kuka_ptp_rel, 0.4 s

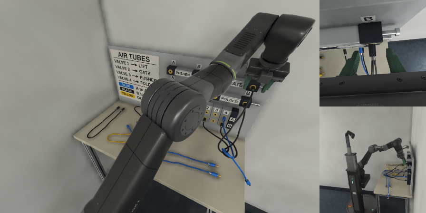R joints 112 52 12 9 93 -20, -251 -677 1148, 0 -41 -91, -100 1 0, 53. Torso joints 361. Base. Head -63 37. Camera -133 -81 1416, 36 -71 -60, -89 -45 0

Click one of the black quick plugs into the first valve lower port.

PTP_REL {A1 -3.45, A2 -10.10, A3 11.29, A4 -2.79, A5 -2.65, A6 6.21}
